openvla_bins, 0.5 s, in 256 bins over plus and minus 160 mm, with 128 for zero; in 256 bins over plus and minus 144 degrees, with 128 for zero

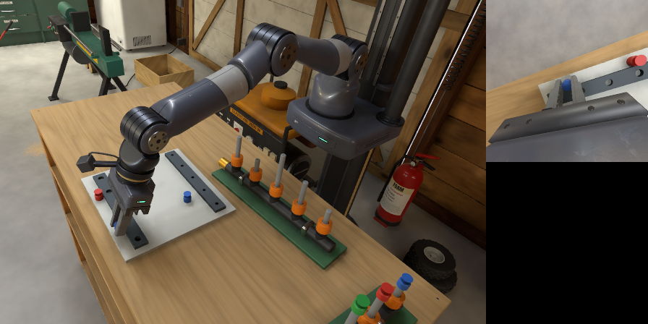R -256 130 683, -37 84 40, -55 -55 63, 18. Base. Camera 577, 10 -79 -60

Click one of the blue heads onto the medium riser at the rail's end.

177 68 134 128 128 128 0 128 128 128
